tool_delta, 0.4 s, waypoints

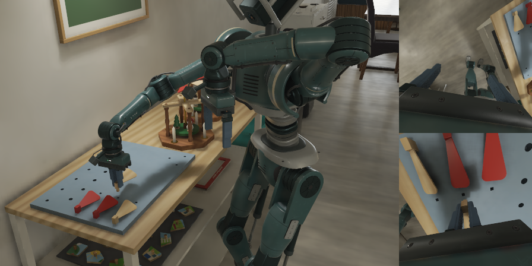R -317 782 1253, 3 100 -1, -92 3 40, 14. L 35 455 964, 0 100 0, -36 0 93, 110. Base. Camera 1613, -1 42 91, 100 3 0

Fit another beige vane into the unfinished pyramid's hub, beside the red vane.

R365534414500498473486 L500500500 B500500500
